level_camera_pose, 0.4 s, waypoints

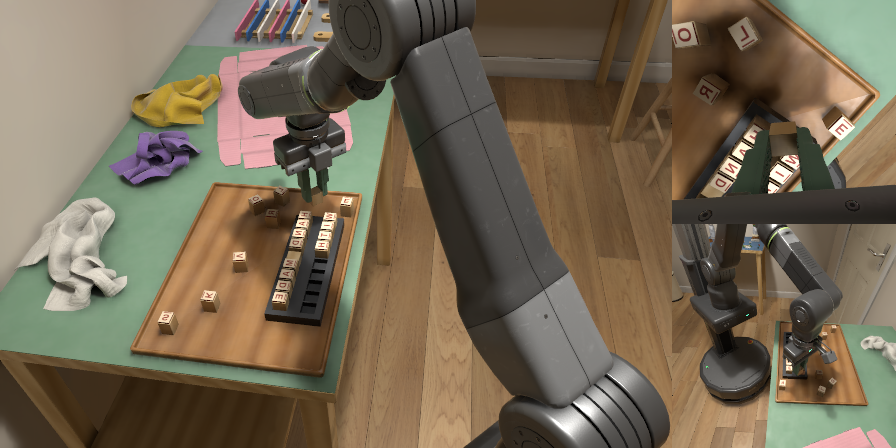R -73 671 792, 0 100 1, 85 0 52, 21. Base. Camera 1552, -4 69 72, 100 5 0
R482668448500600501585500552021 B500500500

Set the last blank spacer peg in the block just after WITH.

R483669425500600500600500500000
